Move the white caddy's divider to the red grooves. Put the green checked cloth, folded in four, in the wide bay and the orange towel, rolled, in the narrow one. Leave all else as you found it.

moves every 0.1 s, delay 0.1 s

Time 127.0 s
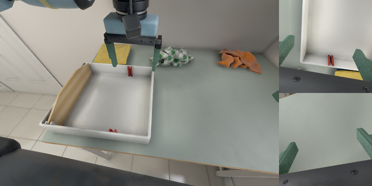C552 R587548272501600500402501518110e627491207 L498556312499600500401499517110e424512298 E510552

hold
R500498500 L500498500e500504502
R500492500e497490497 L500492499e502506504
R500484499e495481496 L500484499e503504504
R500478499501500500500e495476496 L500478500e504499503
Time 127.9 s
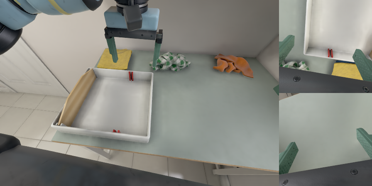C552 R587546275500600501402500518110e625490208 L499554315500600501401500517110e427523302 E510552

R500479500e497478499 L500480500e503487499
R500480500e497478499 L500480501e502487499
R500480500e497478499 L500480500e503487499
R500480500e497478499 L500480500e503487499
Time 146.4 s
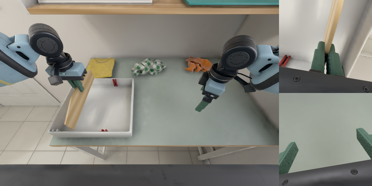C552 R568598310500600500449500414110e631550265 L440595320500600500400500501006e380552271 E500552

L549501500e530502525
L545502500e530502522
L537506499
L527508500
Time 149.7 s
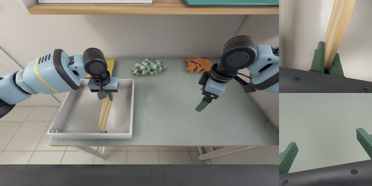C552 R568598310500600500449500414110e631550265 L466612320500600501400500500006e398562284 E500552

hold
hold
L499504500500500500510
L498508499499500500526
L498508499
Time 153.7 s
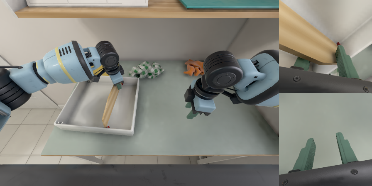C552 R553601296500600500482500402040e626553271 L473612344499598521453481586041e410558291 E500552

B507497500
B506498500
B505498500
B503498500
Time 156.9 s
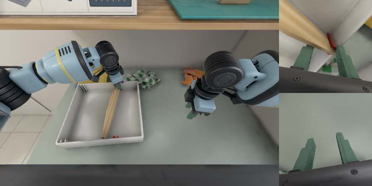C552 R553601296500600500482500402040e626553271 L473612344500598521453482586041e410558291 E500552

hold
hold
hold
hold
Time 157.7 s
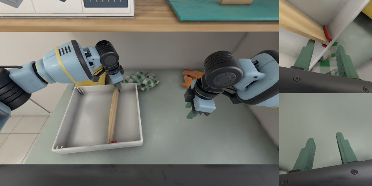C552 R553601296500600500482500402040e626553271 L473612345500598521453482586041e409558291 E500552

L498506511494500500500
L495511521488500500500
L493513525487500500500
L494512524488500500500
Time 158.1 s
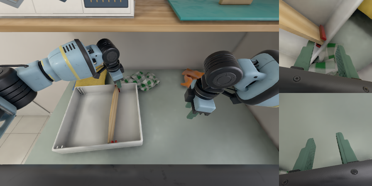C552 R553601296500600500482500402040e626553271 L472614349500599511453490588042e415559292 E500552

L496508516492500500500
hold
hold
hold
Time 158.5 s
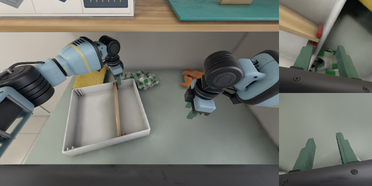C552 R553601296500600500482500402040e625553271 L470617355500600499454501589042e424559295 E500552

hold
hold
R484502508500511500500 L500500501501502500497
R469504515501521501500 L502500500501504500500
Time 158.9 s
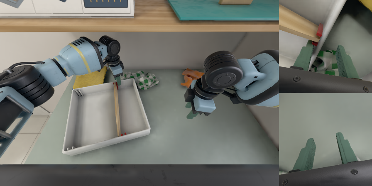C552 R552601297500600500480500402040e625553271 L471617356500600499454501589041e424559295 E500552

R462506518501524501500 L502501500501504500500
R463505518501525501500 L503500500500505500500
R464505517501525501500 L504500499500505500500
R464505517501525501497 L505500498501505500500
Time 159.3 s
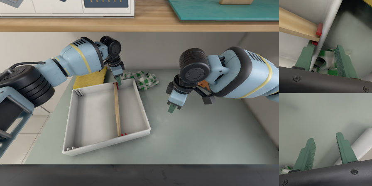C552 R534603305499600502442501419040e609557284 L472617355500600500461500592038e425559295 E500552

R464505517501524501500e465501518 L504500498501505500500
R464505517501524501500 L503500499500505500500
R464505517502525501500 L503500499500505500500
R464505517501525501500 L504500499500505500497
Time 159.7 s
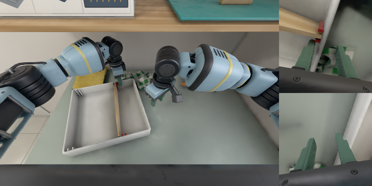C552 R520605312498600503418500442037e597557289 L473618355500600501468499595038e425559295 E500552

R464504518501524501500 L504500499500505500500
R467505516501523501500 L503500499500504500500
R480511510501514500500 L502501499
R494516503501504500497 L501502500
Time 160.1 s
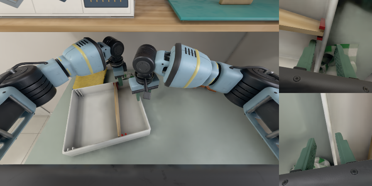C552 R506608319499600504404500474037e581560294 L475618354500600501474499597035e426559295 E500552

R500518500501500501497
R501518500 L500501500
R500519500500500500500 L500501500
R500518500 L499502500
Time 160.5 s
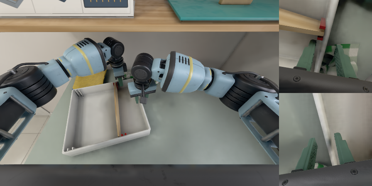C552 R505617319499600505403500475034e579565293 L475618354500600501474499597035e426560295 E500552

R500511500 L500501500
hold
hold
hold
R500500500500500500466 L500500500500501500465
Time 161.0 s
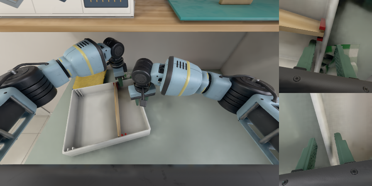C552 R505620320499600505403500475034e579566293 L475619354500600501474499597035e426560295 E500552

hold
hold
hold
hold
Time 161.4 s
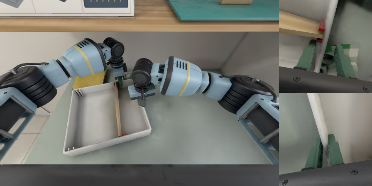C552 R505620319498600505403500475008e579566293 L475619354500600501475499597035e426560295 E500552

hold
hold
L499500503501499500500
hold
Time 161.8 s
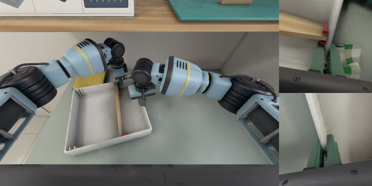C552 R505620320498600505403500475008e579566293 L476619353500600500475500597008e426560295 E500552

hold
hold
hold
R494500490500501500500e497497501 L494500498501502500500
R489500482500502499500 L490500492501503500500
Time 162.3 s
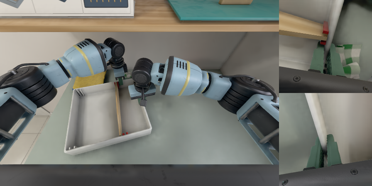C552 R505620320498600505403500476008e579566293 L475619353500600500475500597008e426560295 E500552

R487500478500502499500 L488500489501503500500
R487500478500502499500 L489500489501503500500
R488500478500502499500 L489500489501503500500
R488500478499502499500 L489500490501503500500e482498495
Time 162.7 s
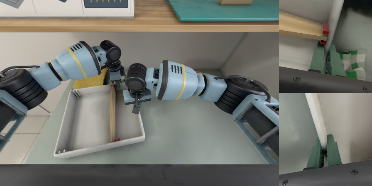C552 R499620312499600506402500482008e576567293 L472619347500600500481500598008e419561293 E500552

R487500477499501499500 L488500489501503500500
R487500477499501499500 L488500489501503500500
R487499477499501499500 L488500489501503500500
R487499477499502499500 L488500489501502500500
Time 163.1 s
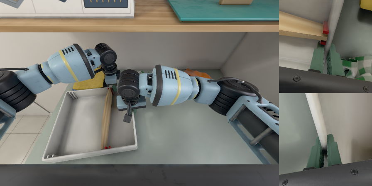C552 R494620304499600506401500487008e572568293 L469619341500600500486500599008e411560291 E500552

R487499477499502499500 L488500488501502500500
R487499476499501499500 L489500488501503500500
R488499477499501499500 L489500489501502500500
R488499478499501499500e486500500 L489500490501502500500
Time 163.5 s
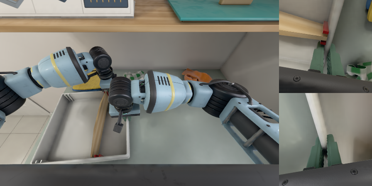C552 R488620296499600506400500492008e566570293 L465619334501600500492500600008e404561288 E500552

R488499478499501499500 L489500490501502500500
R488499478499501499500 L489500490501502500500
R488499478499501499500 L489500490501502500500
R488499478499501499500 L489500490501502500500
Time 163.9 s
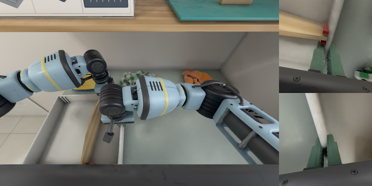C552 R483620289499600506400500497008e561571292 L461619328501600500496500600008e399561285 E500552

R488499479499501499500 L490500490501502500500e488496493
R489499479499500499500 L490500491501502500500
R493499485499499499500 L493500496
hold
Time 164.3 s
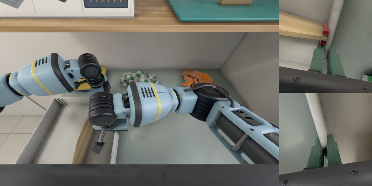C552 R478620283500600506400500501008e555573291 L458619322501600500501500600008e394560282 E500552

hold
R500499494499498499510 L497500505501499500510
R500499493499498499522 L497500506501499500522
R500499496 L499500504
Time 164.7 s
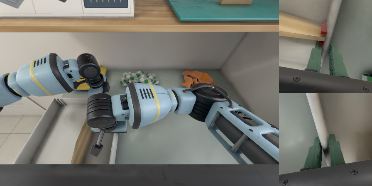C552 R478620281500600505400500501022e554573291 L457619323501600501500499600022e393560281 E500552

R500498498500499500504 L500499503501500500504
R500486499 L500489501505500500500
R501473500e499479507 L499479501510499501500
R508471501499496500500e506473509 L497478504511499501500
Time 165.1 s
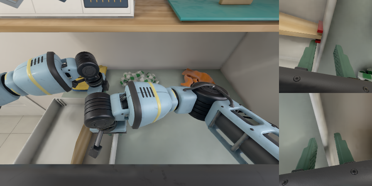C552 R478615280500600505400500500033e553572291 L457615324501600506500494600033e392560281 E500552

R518478502499492499504e517471510 L495485508510499500500
R528486503498488499500e528478508 L493493513509500500500
R536491504497484500500e537489504 L491499517509500500500
R540493504497483500500 L490501519509500500500
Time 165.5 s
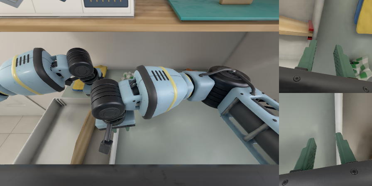C552 R488607281500600504401501485037e560560295 L455610329500598521499479598033e389557279 E500552

R540494504498483499503 L489502518508500500500
R541494505498482499500 L488501517507500500500
R542495507498481499500 L486501516506500501500
R545496509498479499500 L484502514505500502500
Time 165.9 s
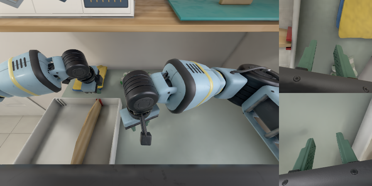C552 R506604283500600501409500459040e579558294 L450611337500595532499468595033e386557277 E500552

R548496512499477499500 L481502513504499502500
R549497513500476500500 L479502511503499502500
R549498514500475500500e548490479 L479501511502500502500
R549498514500475500500 L478501511502500502500
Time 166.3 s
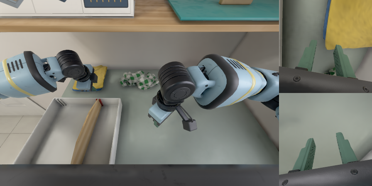C552 R527603288500600500429500430040e600557288 L441611342497593537500463593033e383557274 E500552

R549497514500475499500 L478501511502499502500
R550497514500475499500 L478502511502499502500e494496495
R546497513500477500500 L479501510502500502500
R528498507500486500500 L487500506
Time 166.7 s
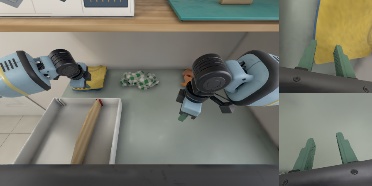C552 R548601294501600500460501409040e620553276 L432612347494591540500460592033e381556272 E500552

R509500502 L496500502501500501500
hold
hold
R500500500
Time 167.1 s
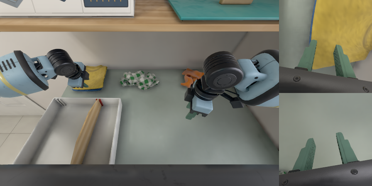C552 R553601295501600500467501406040e626552271 L429612348493591541501459591033e380556271 E500552

hold
L499502504496500499508
L496504512490499498500
L495505518487499497515
L495505520486499496500
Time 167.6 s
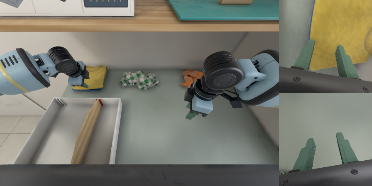C552 R553601295501600501467501406040e625552271 L429613350494594534500466594041e382556273 E500552

L494506519486499496507
L495506517486499496500
L497508513487498497505
L498511509488496499500
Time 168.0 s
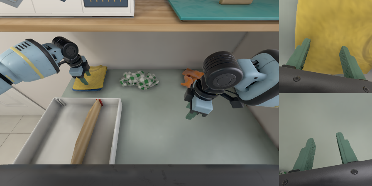C552 R553601295501600501467501406040e625552271 L426615359499599513497487599056e393556282 E500552

L499510505491497500500
hold
hold
L499503500
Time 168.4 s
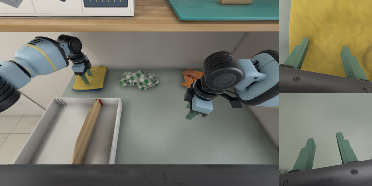C552 R553601295501600501467501406040e625552271 L426618361500600500493500600061e403557288 E500552

hold
hold
L499503500
hold
L499503500
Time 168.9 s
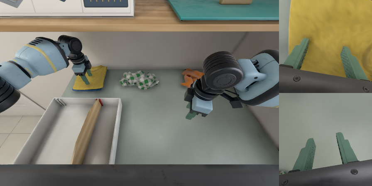C552 R553601295501600501467501406040e625552271 L426619361500600500493500600061e403557288 E500552

hold
L500504500
L499503499
L498503497500501500500
L497502495
L496502493500501500500
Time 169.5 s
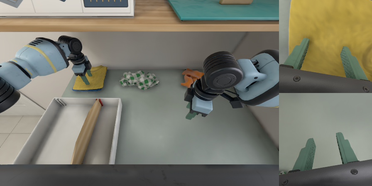C552 R553601295501600500467501406040e625552271 L426619361500600500494500600060e403557288 E500552

L495503493500501500500
L495503493499502501500
L496504495
hold
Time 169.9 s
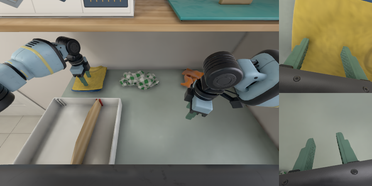C552 R553601295501600501467501406040e625552271 L425619358500600500496500600061e400558286 E500552

hold
L498502498
L496502494500500500500
L495503490500501500500
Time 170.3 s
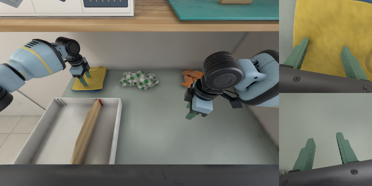C552 R553601295501600500467501406040e625552271 L424619357500600500497500600061e398558285 E500552

L494503489
L495503489500501500500
L494503489500501500500
L494503489499502500500
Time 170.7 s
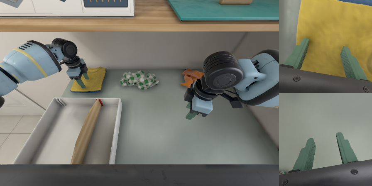C552 R553601295501600501467501406040e625552271 L422619353500600500498500600060e393558282 E500552

L494503489
L494504488500501500500
L494503488500501500500
L495503490
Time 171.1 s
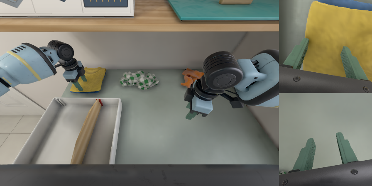C552 R553601295501600501467501406040e625552271 L420619348500600500501500600061e388558278 E500552

L497503494
hold
hold
hold
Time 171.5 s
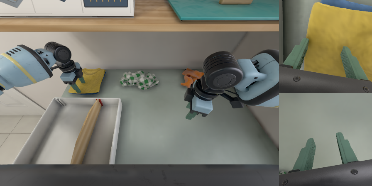C552 R553601295501600500467501406040e625552271 L419619346500600500501500600061e386558277 E500552

L505492503504499500489
L513485506508497500485
L526487512506493499500
L537496516502489499497
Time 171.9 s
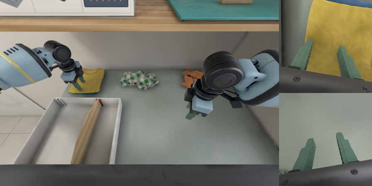C552 R553601295501600500467501406040e625552271 L422616347500600506499494600046e386557276 E500552

L543500520500487499500
L543500520500487499500
L543501519500489499500
L543502518500491499497e539499519
